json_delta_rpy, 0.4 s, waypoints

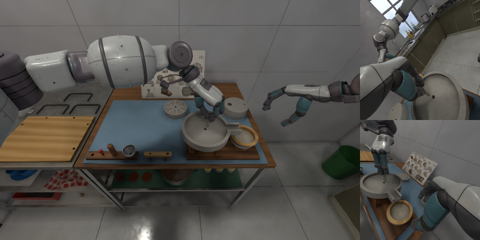R 631 -383 225, -1 28 -96, 87 48 14, 68, tips 21 14 153, 30 102 155, 6 102 155. L 627 -117 217, 6 -17 -98, 51 85 -11, 0, tips 22 -47 153, 30 -70 155, 6 -63 154. Base. Head 0 46. Camera 201 1 634, 70 0 -72, 0 -100 0

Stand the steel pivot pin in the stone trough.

{"right": {"position": {"x": 0.0, "y": -0.6, "z": -0.6}, "rotation": {"roll": -0.1, "pitch": 0.0, "yaw": -0.4}, "thumb": {"thumb_x": -0.1, "thumb_y": -0.4, "thumb_z": -0.3}, "index": {"index_x": -0.1, "index_y": 0.6, "index_z": 0.0}, "middle": {"middle_x": 0.1, "middle_y": 0.0, "middle_z": 0.0}}, "left": {"position": {"x": 0.2, "y": -0.3, "z": -1.0}, "rotation": {"roll": -0.4, "pitch": 0.2, "yaw": 0.3}, "thumb": {"thumb_x": 1.0, "thumb_y": -6.5, "thumb_z": -2.4}, "index": {"index_x": -0.2, "index_y": 6.4, "index_z": -2.5}, "middle": {"middle_x": 0.6, "middle_y": 0.8, "middle_z": -0.6}}, "base": {"forward": -0.1, "left": 0.3, "turn_left": 0.0}}
